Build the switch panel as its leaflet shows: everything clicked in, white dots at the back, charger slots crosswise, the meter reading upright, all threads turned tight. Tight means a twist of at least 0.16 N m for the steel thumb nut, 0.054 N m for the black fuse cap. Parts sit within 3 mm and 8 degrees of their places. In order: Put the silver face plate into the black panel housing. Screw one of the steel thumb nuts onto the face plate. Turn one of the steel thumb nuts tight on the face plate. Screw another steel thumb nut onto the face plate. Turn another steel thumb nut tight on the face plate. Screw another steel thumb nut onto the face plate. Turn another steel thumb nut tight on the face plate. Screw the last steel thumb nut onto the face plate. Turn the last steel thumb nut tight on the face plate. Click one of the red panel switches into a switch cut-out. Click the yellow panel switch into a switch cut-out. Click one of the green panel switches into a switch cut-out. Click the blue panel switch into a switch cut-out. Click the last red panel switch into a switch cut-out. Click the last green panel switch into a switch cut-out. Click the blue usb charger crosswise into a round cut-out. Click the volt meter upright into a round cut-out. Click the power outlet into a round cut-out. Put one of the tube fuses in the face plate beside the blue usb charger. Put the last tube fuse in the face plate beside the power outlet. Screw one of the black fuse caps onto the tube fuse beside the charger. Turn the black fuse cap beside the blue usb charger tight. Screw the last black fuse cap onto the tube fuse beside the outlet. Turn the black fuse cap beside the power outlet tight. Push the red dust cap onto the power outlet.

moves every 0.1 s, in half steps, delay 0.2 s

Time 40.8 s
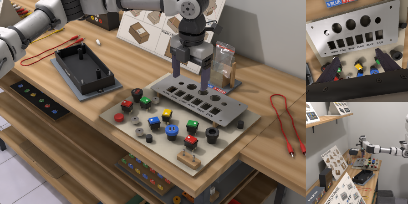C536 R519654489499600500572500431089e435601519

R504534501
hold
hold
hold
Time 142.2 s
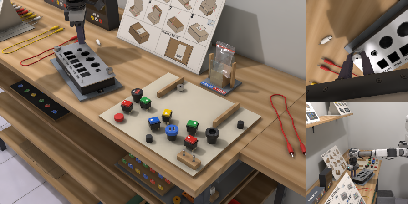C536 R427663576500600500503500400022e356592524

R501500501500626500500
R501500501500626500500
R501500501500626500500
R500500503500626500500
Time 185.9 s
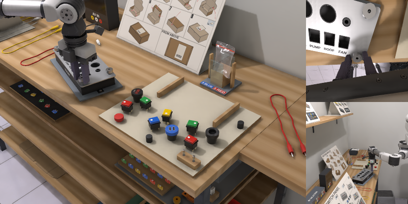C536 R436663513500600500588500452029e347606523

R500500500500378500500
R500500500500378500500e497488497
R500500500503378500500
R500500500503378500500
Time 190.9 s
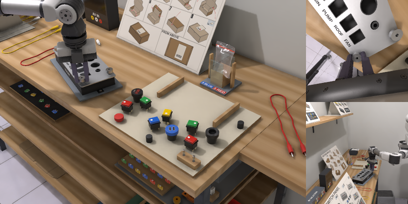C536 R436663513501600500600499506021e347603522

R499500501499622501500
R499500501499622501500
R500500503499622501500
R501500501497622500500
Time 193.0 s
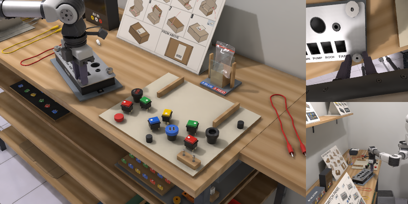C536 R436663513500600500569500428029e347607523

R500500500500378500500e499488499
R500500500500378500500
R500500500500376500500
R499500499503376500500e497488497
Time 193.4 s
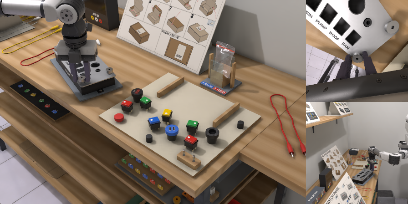C536 R436663513500600500600500505029e347604523

R500500500503376500500
R500500500501376501500
R500500500500376500500
R500500500501378499500
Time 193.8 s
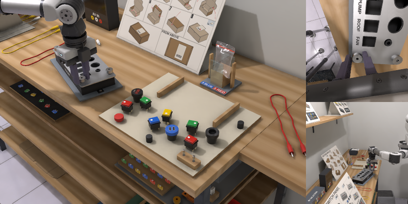C536 R436663513500600500562500579029e347601522

R500500500503378500500e501488499
R500500500501376501500
R500500500501376501500
R500500500503376500500
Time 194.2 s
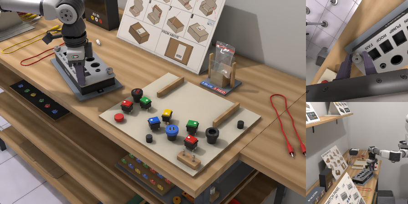C536 R436663513500600500481500598029e347597522

R500498500503378500500
R500500500501376499500
R499500501500384500500
R500500500500424500500e501492499
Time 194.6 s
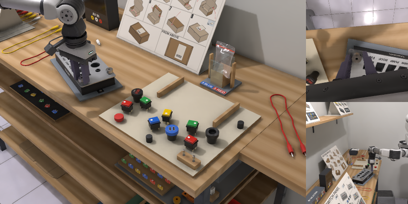C536 R436663513500600500413500550029e348593521

hold
R500500500500494500500
R500500500
hold
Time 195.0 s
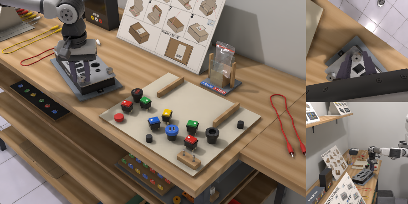C536 R436663513500600500400500497029e348591521

hold
R500500500500502500472
hold
hold
hold
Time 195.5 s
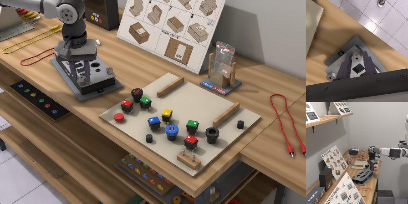C536 R436663513500600500400500497029e348591521

hold
hold
R499500501500524500500
R499500501500570500500
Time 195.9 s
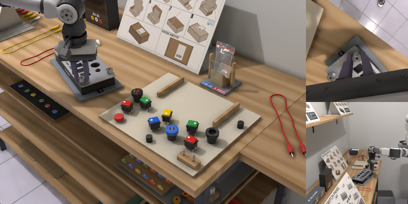C536 R436663513500600500400500497021e348591521

R500500500500608500500
R500500500499622499500
R500500500497624500500
R497500500497624500500
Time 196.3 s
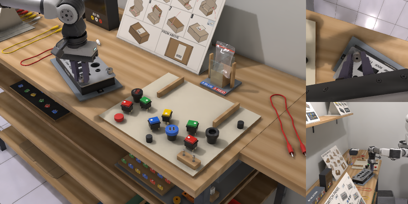C536 R436663513500600500407500537021e348593521

R497500500497624500500
R497500500497624500500
R497500500497624500500
R497500500497622500500
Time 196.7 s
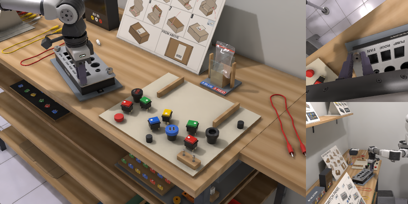C536 R436663513500600500467500595021e347596522

R499500501497622500500
R499500501497624500500e500524503
R499500501497624500500
R499500501499624501500
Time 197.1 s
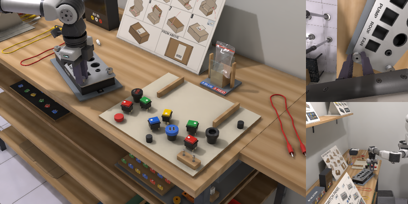C536 R436663513500600500550500587021e347600522

R499500501499624501500
R499500501499624501500
R499500501497622500500
R499502501497622500500
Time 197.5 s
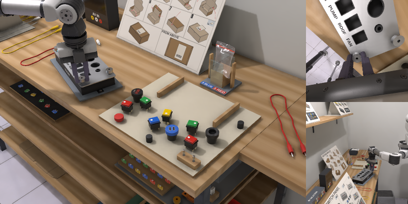C536 R436663513500600500598500519021e347604523

R499502501499624501500
R499500501500624500500
R500502500497624500500
R500502500497624500500
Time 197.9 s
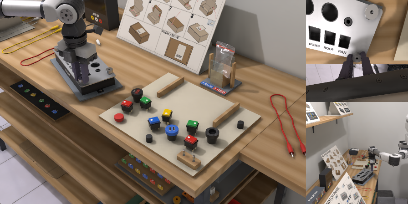C536 R436663513500600500579500438021e347606523

R500502500497598500500
R500500500500552500500
hold
hold
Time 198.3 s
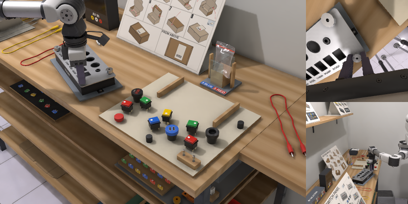C536 R436663513500600500510500400021e347608523

R500500500500500500510
R500500500500500500508
hold
hold
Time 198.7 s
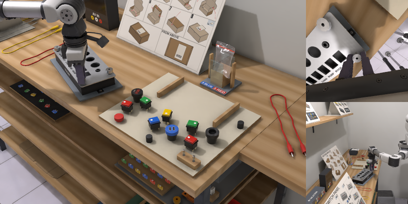C536 R436663513500600500503500400021e347608523

R500500500500492500500
R500500500500452500500e500504500
R500500500500408500500
R500500500500382500500
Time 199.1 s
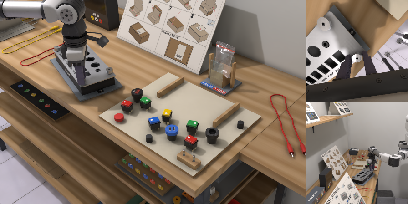C536 R436663513500600500507500400029e347608523

R500500500503378500500
R500500500503378500500
R500500500501376501500e500492500
R500500500500376500500
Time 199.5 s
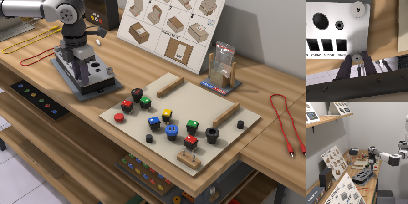C536 R436664513500600500576500435029e347607523

R500500500501376501500
R500500500501376501500
R500500500501376501500
R500500500501378499500e500490497
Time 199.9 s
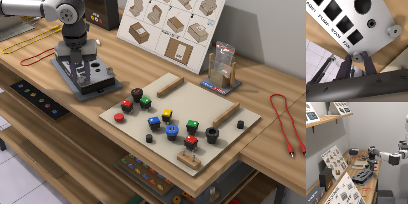C536 R436664513500600500599500516029e347604523

R500500500503378500500
R500500500503376500500
R500500500501376501500
R500500500501376499500
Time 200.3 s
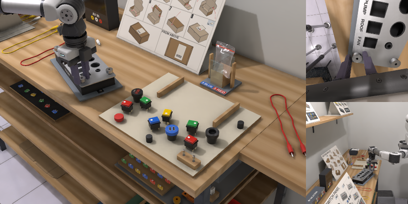C536 R436664513500600500553500585029e347601523

R499500501501378499500e498490496
R499500501503376500500
R500500500501376501500
R500500500501376501500
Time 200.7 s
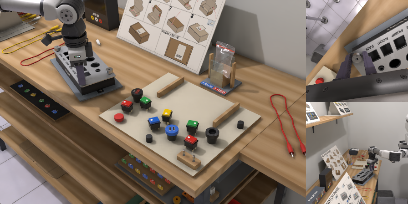C536 R436664513500600500471500596029e347598522

R500500500501378499500
R500500500501378499500
R500500500501384501500e501486499
R500500500501424501500
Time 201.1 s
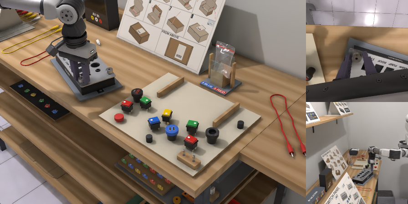C536 R436664513500600500409500541029e347593521

R500500500500468500500
hold
hold
hold
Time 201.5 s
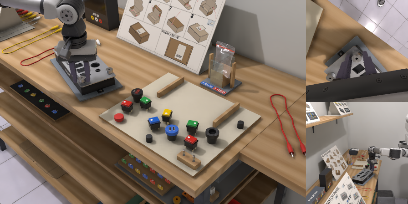C536 R436664513500600500400500497029e348592521

R500500500500500500472
hold
hold
hold
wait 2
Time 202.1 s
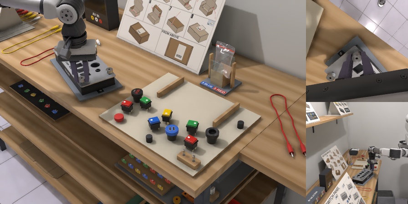C536 R436664513500600500400500497021e348592521

R500500500500526500500
R500500500500570500500
R500500500499604501500
R499500499499618501500
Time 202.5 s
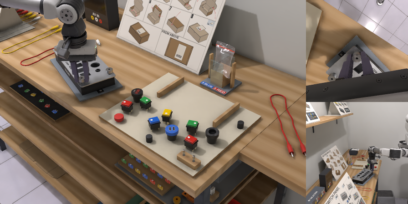C536 R436664513500600500400500508021e347592521

R499500499499620501500
R497500500497622500500
R497500500497620500500
R497500500497620500500
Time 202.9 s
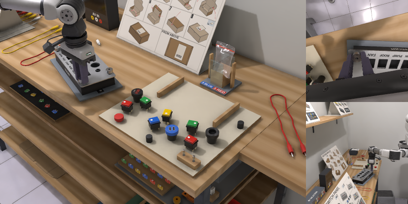C536 R436664513500600500437500578021e347595522

R497500500497620500500
R497500500497620500500
R497500500497620500500
R497500500499622501500
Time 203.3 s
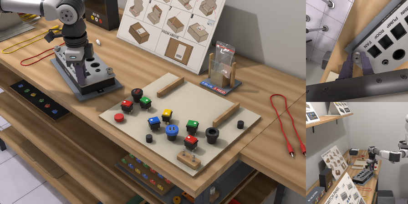C536 R436664513500600500516500599021e347599522

R499500501499622501500
R499500501499620501500
R499500501497620500500
R499500501497620500500e501518501
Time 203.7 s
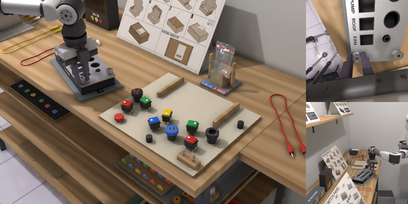C536 R436664513501600501584499554021e347602522

R499500501499620501500
R499500501499620501500
R499500501499620501500
R499500501499620501500
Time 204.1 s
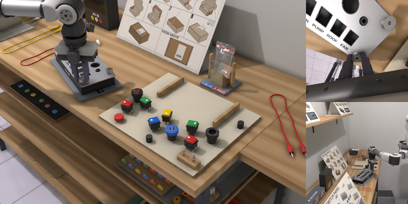C536 R436664513501600500597499474021e347605523

R500500500497622500500
R500500500497622500500
R500500500500598500500
R500500500500554500500
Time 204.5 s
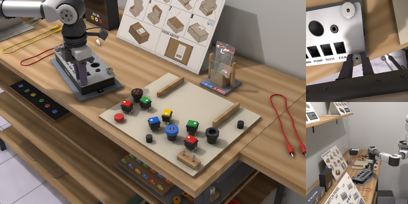C536 R436664513500600500547500412021e347607523

hold
hold
hold
R500500500500502500515
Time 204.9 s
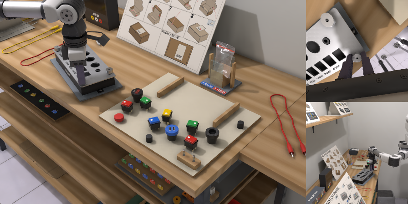C536 R436664513500600500515500401022e347608523

hold
hold
hold
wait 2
R501490499
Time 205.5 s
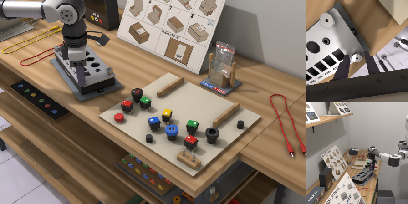C536 R436664513500600500515500401037e347608523

R507470495
R528460482500486500500
R558466458500460500500
R586484435501434499500e608474536
R604500422503418500500e636476538
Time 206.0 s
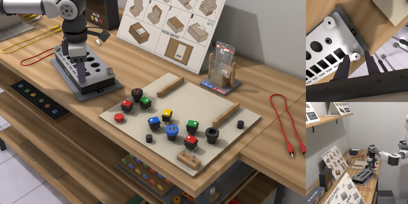C536 R438659512500600500518500402037e350605524

R610514419503410500500
R608520420501410499500
R592526432500424497500
R565528453499448499500
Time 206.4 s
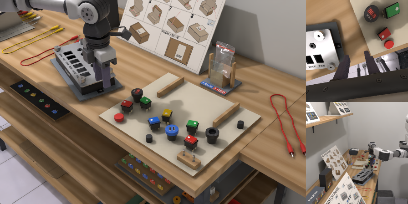C536 R457658498499600501564501423037e375600531

R534524474500472500500
R515512489500488500500
hold
hold
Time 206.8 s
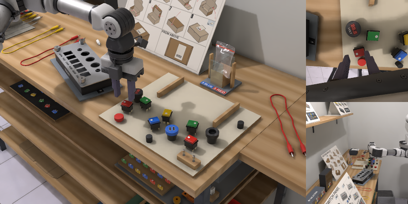C536 R471663487499600500589501454037e394599532

hold
R500518500
R503532500501498499500
R503528500
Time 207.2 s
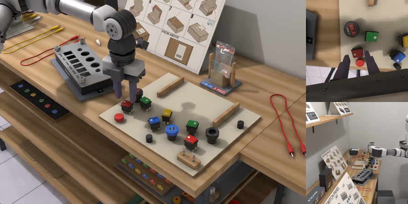C536 R472663487499600500589500455037e395599532

hold
hold
hold
R500500500500500500464
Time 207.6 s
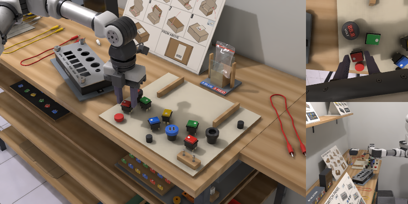C536 R472668487500600500590500456037e396601532

hold
hold
hold
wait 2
R500486500
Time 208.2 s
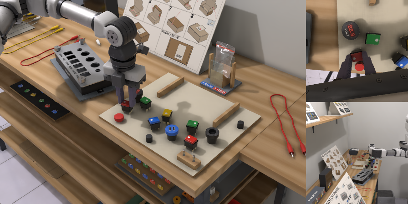C536 R472668487500600500590500456026e395601532

R500458500
R493438507500490500500
R483434522500470500500
R468446541500440500500
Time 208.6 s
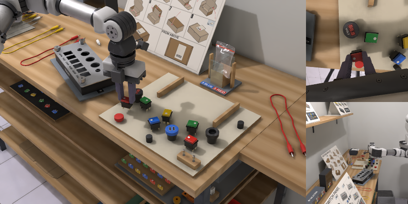C536 R472663487500600500590500456026e395600532

R456460560500414500500
R448476569500398500500
R448484572500392500500
R448492569500390500500
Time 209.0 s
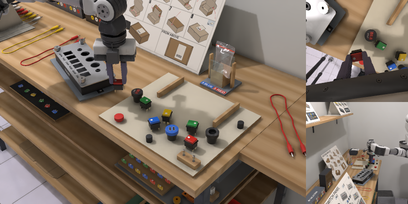C536 R465653496500600500600500501026e385593531

R449496567500390500500
R450498566501390501500
R452498564501390501500
R453498563503392500500e445482477
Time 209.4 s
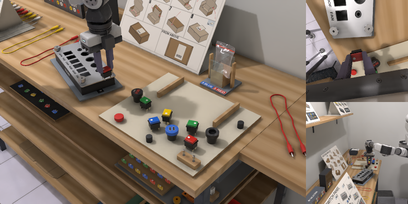C536 R455651510500600499572500570026e368588528

R453498563503392500500
R453498563501392501500
R452498562500390500500e454506482
R450500563501390499500e453516484
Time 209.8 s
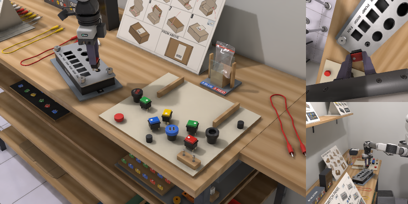C536 R445651523500600500504500600026e357584523

R452500564503390500500e460504482
R452498564501390501500
R452498564501392501500
R449498567501392501500e471510487
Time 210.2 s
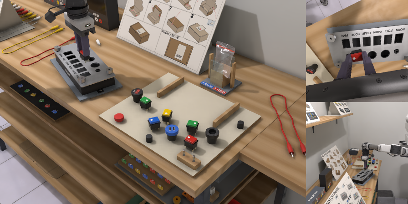C536 R435651535500600500433500575026e348584519

R448500569501390501500e473518491
R448504569501392499500
R445506572503394500500
R453510563501410501500
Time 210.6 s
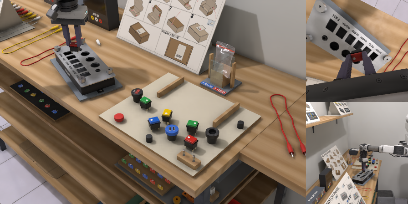C536 R425651549500600500400500508026e343585516

R467518545501436501500
R480518525501464501500
hold
R499502501
